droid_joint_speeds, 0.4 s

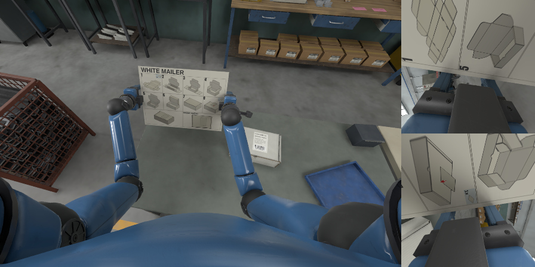R joints -14 11 105 -20 -59 -69, 669 -137 240, 86 -9 -50, 50 -5 87, 66. L joints 14 19 95 21 -57 -112, 716 310 241, 86 -9 -50, -50 5 -86, 66. Torso joints 729. Base. Head 0 58. Camera 100 0 841, 53 0 -85, 0 -100 0

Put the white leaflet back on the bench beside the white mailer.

[0.11, -0.14, 0.28, 0.18, -0.09, -0.22, 0.29, -0.08, -0.22, 0.40, -0.17, -0.13, 0.22, 0.30, 0.000, 0.000, 0.000, 0.000, 0.00, 0.00]
